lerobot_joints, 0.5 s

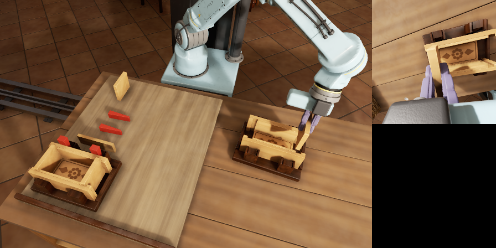R joints -45 35 8 76 -45 72 49, 501 431 154, 35 -5 -94, -14 -99 0, 11. Torso joints 326. Camera 987 227 689, -60 -16 -78, -26 97 0
{"j1.pos": -45.1, "j2.pos": 34.6, "j3.pos": 7.6, "j4.pos": 76.0, "j5.pos": -45.1, "j6.pos": 71.9, "j7.pos": 49.4, "grip.pos": 15, "t1.pos": 325.9}

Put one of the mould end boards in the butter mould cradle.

{"j1.pos": -45.6, "j2.pos": 35.5, "j3.pos": 7.6, "j4.pos": 75.4, "j5.pos": -45.1, "j6.pos": 71.3, "j7.pos": 50.1, "grip.pos": 1, "t1.pos": 325.9}
